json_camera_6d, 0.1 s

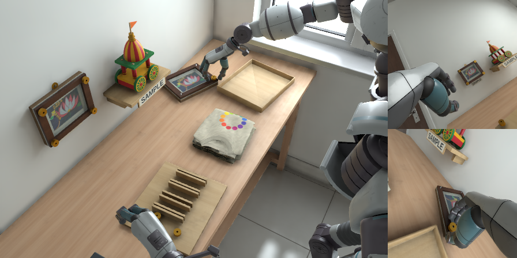R 94 -247 1752, -5 71 70, -100 -2 -5, 36, tips 21 30 153, 34 86 154, 9 86 154. L -161 250 978, -55 9 83, 47 85 22, 24, tips 21 -35 153, 30 -80 155, 6 -80 155. Base. Camera 1112, -1 -71 -71
{"right": {"position": [0.094, -0.247, 1.752], "rotation": [0.022, 0.702, -0.712, -0.999, -0.018, -0.049], "gripper": 0.036, "thumb": [0.021, 0.030, 0.153], "index": [0.034, 0.086, 0.154], "middle": [0.009, 0.086, 0.154]}, "left": {"position": [-0.161, 0.250, 0.978], "rotation": [0.689, -0.517, 0.508, 0.474, 0.852, 0.224], "gripper": 0.024, "thumb": [0.021, -0.035, 0.153], "index": [0.030, -0.080, 0.155], "middle": [0.006, -0.080, 0.155]}, "base": [0.000, 0.000, 0.000]}

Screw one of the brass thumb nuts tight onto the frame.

{"right": {"position": [0.095, -0.250, 1.752], "rotation": [0.018, 0.702, -0.711, -0.999, -0.015, -0.040], "gripper": 0.025, "thumb": [0.021, 0.036, 0.153], "index": [0.034, 0.079, 0.154], "middle": [0.009, 0.079, 0.154]}, "left": {"position": [-0.161, 0.249, 0.978], "rotation": [0.689, -0.517, 0.508, 0.474, 0.852, 0.224], "gripper": 0.024, "thumb": [0.021, -0.035, 0.153], "index": [0.030, -0.080, 0.154], "middle": [0.006, -0.080, 0.155]}, "base": [0.000, 0.000, 0.000]}
